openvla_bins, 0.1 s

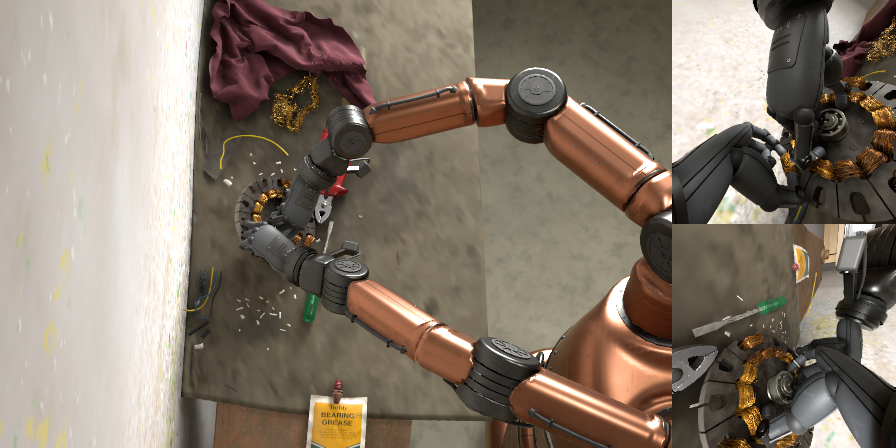R -99 -6 1912, -59 23 77, -18 90 -40, 34, tips 14 8 93, 13 71 94, 5 37 63, -9 34 55. L -138 34 1875, -49 12 87, 64 72 26, 15, tips 13 -18 91, 14 -55 92, 5 -37 59, -9 -34 52. Camera 1803, 2 -41 -91

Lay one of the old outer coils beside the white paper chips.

128 128 128 128 128 128 139 128 127 128 129 129 128 127 128 127 128 128 128 128 128 128 128 128 128 1 128 126 127 129 129 127 128 128 127 128 128 128
